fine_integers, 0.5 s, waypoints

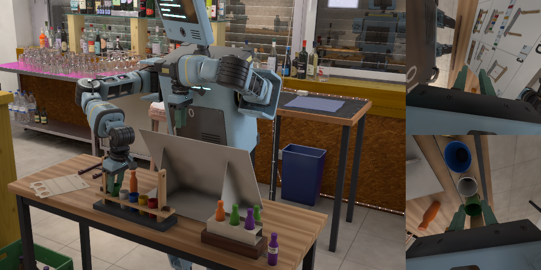R 473 -119 94, -1 -21 -98, 100 -3 0, 35. L 212 1 291, 0 0 -100, 100 3 0, 27. Base. Camera 1643 918 791, -83 -47 -31, -50 87 1
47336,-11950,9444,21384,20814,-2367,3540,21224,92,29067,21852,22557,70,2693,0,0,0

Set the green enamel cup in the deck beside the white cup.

47271,-11899,7667,21383,20809,-2339,91,21216,103,29073,21852,22555,71,2693,4,16,4
